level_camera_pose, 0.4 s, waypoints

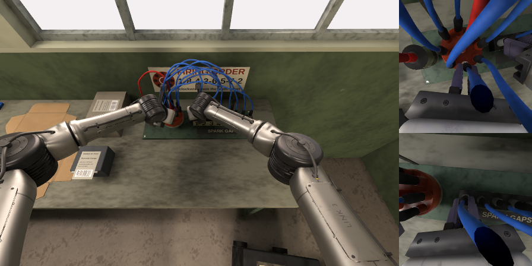R -10 614 483, -12 88 47, 96 -1 27, 14. L -132 585 444, 16 87 46, 94 1 -34, 14. Base. Head 0 58. Camera 709, 0 85 53, 100 0 0
R498654371488588547596499527014 L467646361516587546594501466014 B500500500 E500500

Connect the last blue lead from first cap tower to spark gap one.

R498653371488588547596499526029 L467646361516587546594501466029
